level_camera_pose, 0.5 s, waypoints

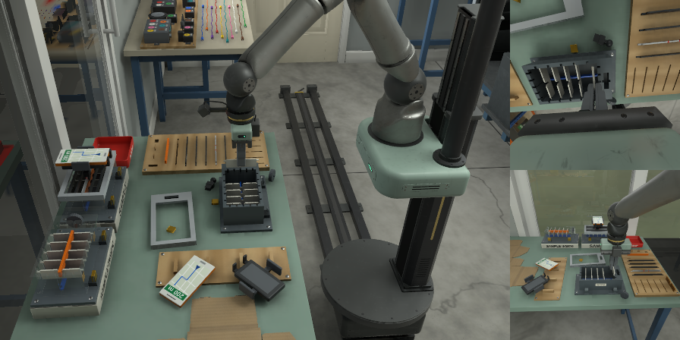R -28 726 1052, 0 100 1, -7 -1 100, 2. Base. Camera 1674, 1 58 81, 100 -1 0
R493681513500600501493499600002 B500500500

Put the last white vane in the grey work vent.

R493684510500600500493500600000
